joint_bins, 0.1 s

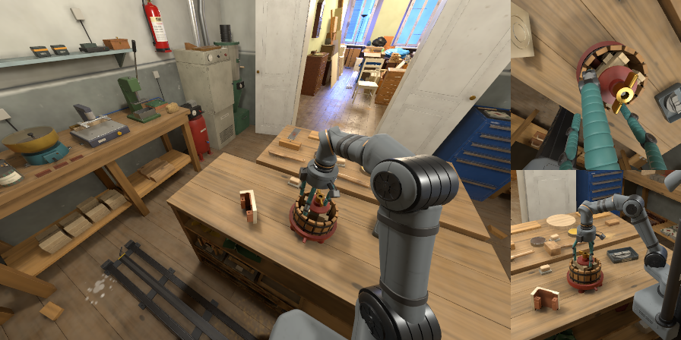R joints 5 -44 22 90 -23 79 -68, 507 222 198, 1 0 -100, 100 -8 1, 101. Torso joints 768. Base. Camera 13 211 760, 66 36 -66, 48 -88 0

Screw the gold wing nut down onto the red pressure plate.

126 137 136 114 125 136 118 201 128 128 128 128
